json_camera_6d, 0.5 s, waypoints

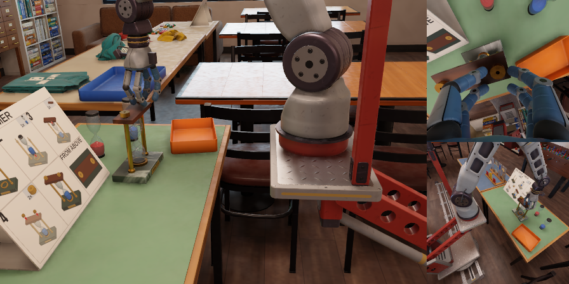R -200 -126 1213, 3 92 39, 46 -36 81, 34, tips 18 -25 147, 18 25 147, -18 25 147, -18 -25 146. Base. Camera 1337, -3 -92 -39
{"arm": {"position": [-0.200, -0.126, 1.213], "rotation": [-0.886, -0.154, 0.437, 0.462, -0.361, 0.810], "gripper": 0.034, "thumb": [0.018, -0.025, 0.147], "index": [0.018, 0.025, 0.147], "middle": [-0.018, 0.025, 0.147], "ring": [-0.018, -0.025, 0.146]}, "base": [0.000, 0.000, 0.000]}

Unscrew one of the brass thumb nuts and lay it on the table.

{"arm": {"position": [-0.212, -0.122, 1.204], "rotation": [-0.199, -0.377, 0.905, 0.979, -0.108, 0.170], "gripper": 0.021, "thumb": [0.018, -0.018, 0.147], "index": [0.018, 0.018, 0.147], "middle": [-0.018, 0.017, 0.147], "ring": [-0.018, -0.019, 0.146]}, "base": [0.000, 0.001, 0.000]}
